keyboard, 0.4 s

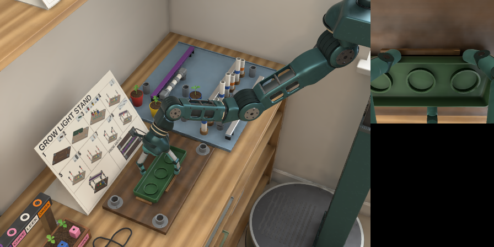R -101 1277 1059, 1 100 -1, 82 0 57, 109, tips 0 -59 153, 50 29 154, -62 36 152. Base. Camera 1327, 0 71 70, 100 0 0

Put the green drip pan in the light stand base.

> d1 f5 x15
